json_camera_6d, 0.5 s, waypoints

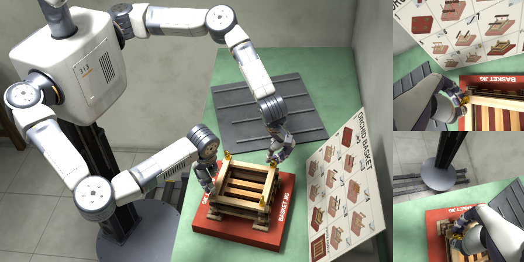R 44 181 1270, 38 87 32, -33 -20 92, 14, tips 14 30 126, 24 56 125, 7 62 126, -10 41 61, -21 40 55. L 247 91 1324, -35 72 61, -89 -5 -45, 10, tips 16 -33 125, 24 -61 126, 6 -55 125, -10 -41 60, -21 -40 54. Base. Camera 1198, -12 -70 -70
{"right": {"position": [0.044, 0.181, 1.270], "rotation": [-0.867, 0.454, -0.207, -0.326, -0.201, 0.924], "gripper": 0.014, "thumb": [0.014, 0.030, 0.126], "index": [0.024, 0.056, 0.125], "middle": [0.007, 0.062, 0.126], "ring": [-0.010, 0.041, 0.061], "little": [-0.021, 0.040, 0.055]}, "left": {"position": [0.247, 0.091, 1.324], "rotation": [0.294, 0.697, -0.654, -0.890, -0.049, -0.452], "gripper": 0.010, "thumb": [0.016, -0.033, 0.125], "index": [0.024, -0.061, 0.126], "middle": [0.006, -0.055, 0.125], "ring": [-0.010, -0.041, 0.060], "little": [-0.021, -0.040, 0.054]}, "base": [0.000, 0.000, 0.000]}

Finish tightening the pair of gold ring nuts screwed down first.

{"right": {"position": [0.048, 0.180, 1.271], "rotation": [-0.907, 0.397, -0.140, -0.247, -0.233, 0.941], "gripper": 0.000, "thumb": [0.019, 0.044, 0.121], "index": [0.023, 0.053, 0.124], "middle": [0.006, 0.056, 0.124], "ring": [-0.010, 0.041, 0.061], "little": [-0.021, 0.040, 0.055]}, "left": {"position": [0.247, 0.093, 1.325], "rotation": [0.176, 0.724, -0.667, -0.916, -0.129, -0.381], "gripper": 0.000, "thumb": [0.014, -0.040, 0.123], "index": [0.024, -0.058, 0.125], "middle": [0.006, -0.055, 0.125], "ring": [-0.010, -0.041, 0.063], "little": [-0.021, -0.039, 0.057]}, "base": [0.000, 0.000, 0.000]}
